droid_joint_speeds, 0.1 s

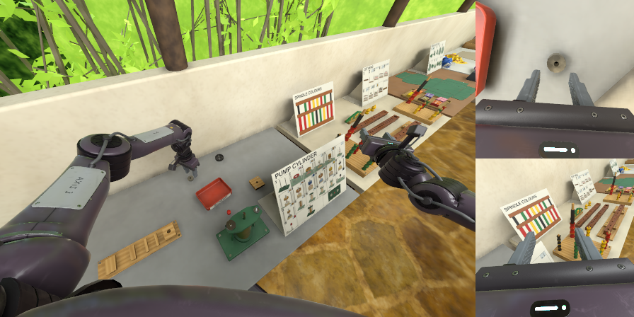R joints 76 87 -96 115 13 -41 -93, 618 -424 357, 96 -24 -17, -24 -97 0, 61. L joints 80 25 -114 41 -63 14 89, 612 302 42, 0 0 -100, 39 92 0, 45. Torso joints 821. Base. Camera 136 6 711, 67 7 -74, 10 -99 0

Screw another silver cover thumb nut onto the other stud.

[0.00, -0.01, 0.00, -0.02, 0.00, 0.01, 0.01, 0.44, -0.10, 0.03, -0.03, 0.04, 0.13, -0.04, 0.04, 0.59, 0.001, 0.000, 0.000, 0.00]
